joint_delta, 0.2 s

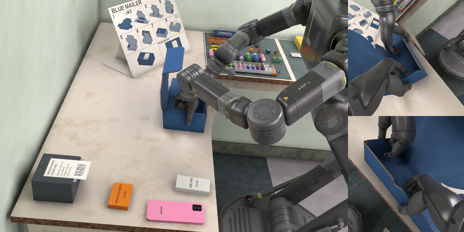R joints 45 33 -70 111 27 -75 52, 414 -63 840, -8 -2 -100, 94 33 -9, 55, tips 16 13 124, 20 88 124, 4 80 125, -12 79 121, -27 81 109. L joints 58 34 -70 89 82 -68 -42, 450 92 862, 0 15 -99, -2 99 15, 5, tips 16 -33 123, 21 -61 124, 7 -45 70, -10 -43 62, -21 -40 55. Torso joints 344. Base. Camera 495 1344 1694, 1 -84 -55, -99 -6 9

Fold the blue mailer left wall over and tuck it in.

R499493492480518494489499t500501500i502498501m500500500r500500500l500500500 L495506504499506503494495t502471487i499522490m500501498r500500498l500500499 B500500500
